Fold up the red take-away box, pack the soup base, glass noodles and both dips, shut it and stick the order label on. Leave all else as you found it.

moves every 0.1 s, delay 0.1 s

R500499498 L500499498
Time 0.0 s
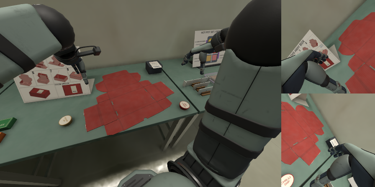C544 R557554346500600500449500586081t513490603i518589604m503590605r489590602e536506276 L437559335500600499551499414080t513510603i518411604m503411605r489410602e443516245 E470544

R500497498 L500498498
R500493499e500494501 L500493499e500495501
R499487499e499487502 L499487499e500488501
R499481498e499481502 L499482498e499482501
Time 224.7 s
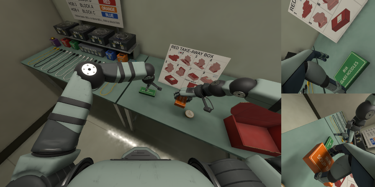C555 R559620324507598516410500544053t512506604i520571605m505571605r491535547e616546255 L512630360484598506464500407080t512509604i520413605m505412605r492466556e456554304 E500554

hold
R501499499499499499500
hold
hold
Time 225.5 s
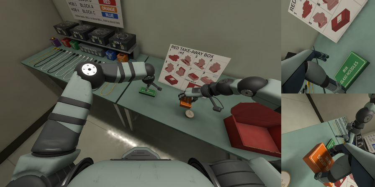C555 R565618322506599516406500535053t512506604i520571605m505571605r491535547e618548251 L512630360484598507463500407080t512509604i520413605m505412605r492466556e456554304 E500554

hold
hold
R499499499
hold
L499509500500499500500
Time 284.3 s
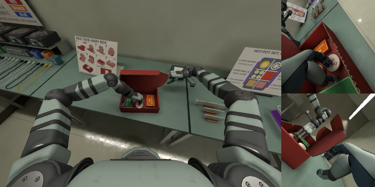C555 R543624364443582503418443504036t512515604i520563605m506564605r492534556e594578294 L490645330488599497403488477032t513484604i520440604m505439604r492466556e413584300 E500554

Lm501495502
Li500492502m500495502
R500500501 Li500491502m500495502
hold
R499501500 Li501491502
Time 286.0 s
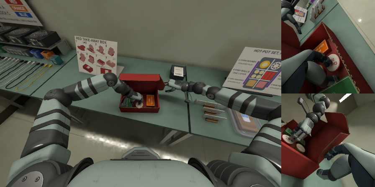C555 R536624347449582527427443537034t512515604i519560605m506564605r492534556e614571273 L490644330488599498403488477034t513484604i520439605m506437605r492466556e413584301 E500554

R478497493500518500500i502506501 Li501485500
R477497497500518500500 Lm499496501
R477497499500519501500
R478497502500519500500
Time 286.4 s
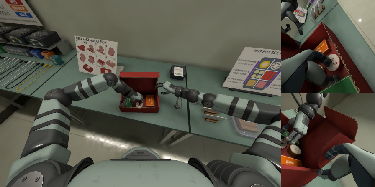C555 R530623344457582538438443554036t512515604i520563605m506564605r492534556e615571272 L490644330488599498403488478035t513484604i520436605m506436605r492466556e413584301 E500554

R478497506500519500500
R479498508500518500500m500501500
R479498509501518500500 Li501489501
R481499511501519500500i500501500e472504531 Lm500497501
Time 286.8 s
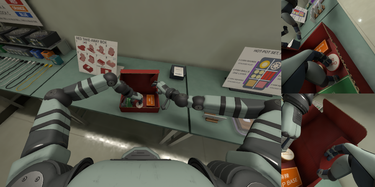C555 R521622346471582549458443571036t512515604i521565606m505562605r492534556e609571281 L490644330488599498403488477036t513484604i520435605m505435605r492466556e413584301 E500554

R482500514500519500500i500499500e470506530 Lm500498501
R485501518500519500500i499498500m500502501 Li501490501
R487501519500518500500m500503501 Lm501499501
R492501513500512500500i499498500 Li502491501
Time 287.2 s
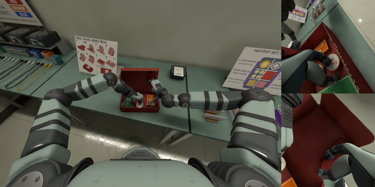C555 R516622350483582555476443578036t512515604i521565606m505562605r492534556e597573292 L490644330489599497403488477037t513484604i520435605m505435605r492466556e413584301 E500554

R496501506500504500500
R502500497500494500500m500504500 Lm500500501
R507500489500486500500 Li501492500
R511499487499483500500
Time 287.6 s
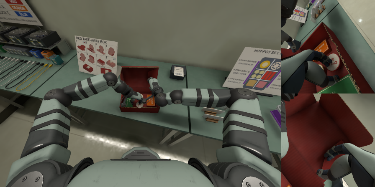C555 R514622353489582556484443580035t512515604i520563606m505562605r492534556e594575295 L490644330489599498403489477036t513484604i520435606m506435606r492466556e413584301 E500554

R513500488499482501500m500502501
R514500489500481501500 Li500493500
R515501491500481501500 Lm500500501
R515501493500482500500 Lm500500501
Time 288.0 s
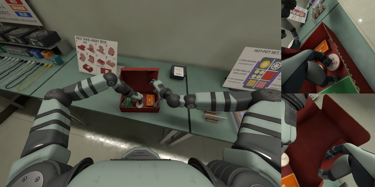C555 R519621348476582552464443574037t512515604i520563606m505565606r492534556e604568286 L490644330489599498403488477036t513484604i520436605m505436606r492466556e413584301 E500554

R516502494500482500500 Li501493501
R517502496500482500500m500499500 Lm500500501
R518502499499482500500
R518502501499482500500m500499499
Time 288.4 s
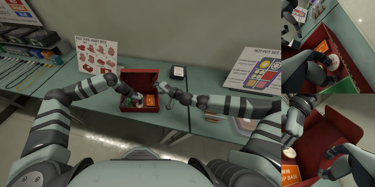C555 R525622345463582544446442562037t512515604i520563606m505565606r492534556e612568276 L490644330489599498403488477035t513484604i520436605m505437605r492466556e413584301 E500554

R518501503500482501500 Li500493501
R517501505500482500500 Lm500499500
R516501506499483500500
R510500504499488500500
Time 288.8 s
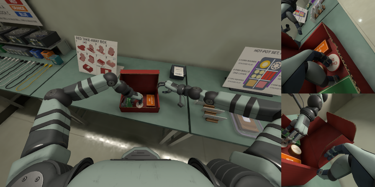C555 R533623346453582533432442546036t512515604i520563606m505564605r492534556e614567272 L490644330489599498403488477035t513484604i520436605m505437605r492466556e413584301 E500554

hold
Li501494501m501500500
R499500500
hold
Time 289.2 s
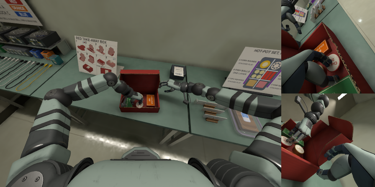C555 R535623346450582527428443539036t512515604i520563606m505564605r492534556e614567273 L490644330489599497403488477035t513484604i520436605m506437605r492466556e413584301 E500554

R500498501 L496507497
R503489503499496495500 L496489497
R508479505497491490500 L497468497500501502500m499500500
R510472505495488487500 L502455494503503500500i500501500
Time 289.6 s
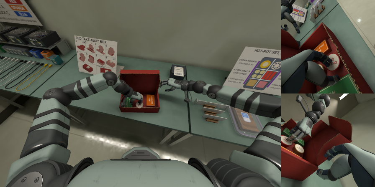C555 R537620347452585524424447537036t512515604i520563606m505564605r492534556e613565273 L489641329487599497403487478038t513484604i521431606m506437605r492466556e413582300 E500554

R512471504495488487500 L505459486506506499500i499505499e498482500
R510471505495488486500 L508476481510509498500i499505499
R508472508495488486500 L510491478512512496500i500504499
R503473516495488486500 L511500477512513496500
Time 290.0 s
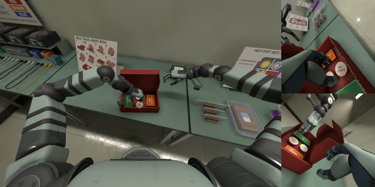C555 R542609349467594511410465525036t512515604i520563606m505564605r492534556e608553276 L492628324489599509401491486036t513484604i520436605m505437605r492466556e411575300 E500554

R496475523495489485500 L511502477512513496500i500501500
R488475531496490485500 L511502477512513496500
R480476536496491484500 L511503477513513496500
R469482532496493485500 L510509480514511496500e497518496
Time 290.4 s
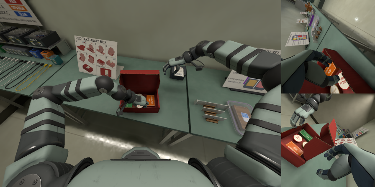C555 R541598360486599500402487512036t512515604i520563606m505564605r492534556e591542287 L498628315499596528400498505035t513484604i520437605m505437605r492466556e409577298 E500554

R458489524497494486500 L507516484515508496500
R451497510498496488500 L504523490515504497500
R447504497498497491500 L501528495515501498500
R447507491498498493500 L500524502512500499500
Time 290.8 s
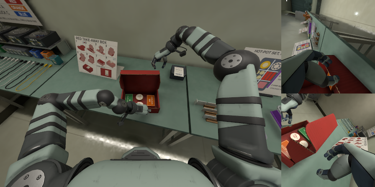C555 R524596368506600495400506504036t512515604i520563606m505564605r492534556e564543299 L501636310507588547401500514035t513484604i520437605m505437605r492466556e407586296 E500554

R449508491498498493500 L499516508508499499500
R466505494 L500508508
L500503503501500500500
hold
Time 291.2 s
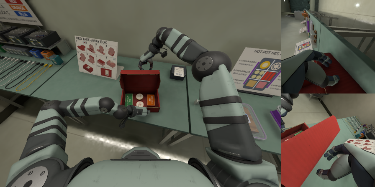C555 R507598366514599493401514501036t512515604i520563606m505564605r492534556e549544301 L501642313508583555401500513035t513484604i520437605m505437605r492466556e405594292 E500554

hold
Lt499500500
hold
R501500497 L500498499
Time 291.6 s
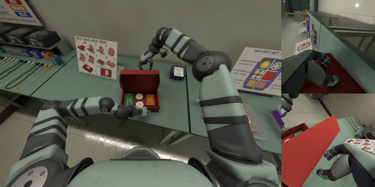C555 R507598366513599493401514501036t512515604i520563606m505564605r492534556e548544301 L501642313508583555401500514035t513484604i520437605m505437605r492466556e405594292 E500554

L500498498
hold
hold
hold
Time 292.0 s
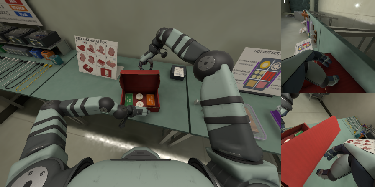C555 R507599365513599493401514501036t512515604i520563606m505564605r492534556e549544301 L501642313508583555401500514035t513484604i520437605m505437605r492466556e405594292 E500554

R501499486502501499500
R501500473504502499500
R502500465506502500500e532474483
R501502465507503500500
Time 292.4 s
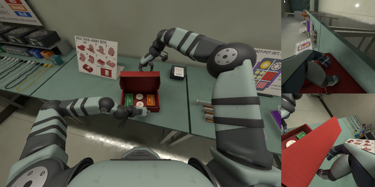C555 R507599359514599496401514504036t512515604i519563606m505564605r492534556e555537298 L501642313508583555401500514034t513484604i520437605m505437605r492466556e405594292 E500554

R501505467507503500500
R500508468506504499500
R500512469505504499500i501500499 L500500500
R500515472505504499500 L500499498499500500500
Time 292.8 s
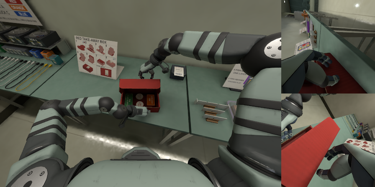C555 R507601346515599506402514511036t512515604i519563606m505564605r492534556e567529290 L501641313508583555401500514035t513484604i520437605m505437605r492466556e405594292 E500554

R500519478505503500500 L502496487493500501500e505495506
R500521485504503500500i501501500 L503492477487500501500e511489509
R501515492 L501489478484498501500
R501506496i501501501 L498487485484496501500
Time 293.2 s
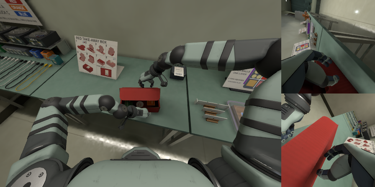C555 R507608339516598511402514517036t512515604i520563604m505564605r492534556e572528288 L501639307507589545401501514035t513484604i520437605m505437605r492466556e407591295 E500554

Ri501501501 L495485492484495502500
R501501499 L494484496483495502500
R505507503500500499500 L494484500483494501500
R509515506 L493484501484494500500
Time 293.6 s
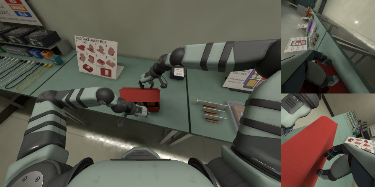C555 R508609339515598511402513517036t512515604i520563605m505564605r492534556e573528288 L499634304502597523400501506035t513484604i520437605m505437605r492466556e408583297 E500554

R512519509 L493484502484494500500e497492499
R513518510500501500500 L494485502486495501500e499494500
R513517511 L496491500491496501500
R513515510 L499496499
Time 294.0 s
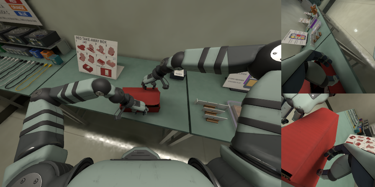C555 R512616343516598511403514518036t512515604i520564605m505564605r492534556e574532290 L496627304500600502400500497035t513484604i520437605m505437605r492466556e407579297 E500554

R509511505
hold
hold
Ri501499500
L500499501
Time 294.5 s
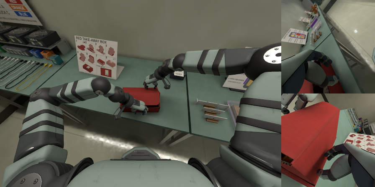C555 R515619345515598511403513518037t512515604i520564605m505564605r492534556e575534292 L496627304500600500400500497035t513484604i520437605m505437605r492466556e407578297 E500554

L500499508502500500500
Ri501498500 L500500514504500500500
R502504498i501498501 L500501516510500500500
L500501515515500500500
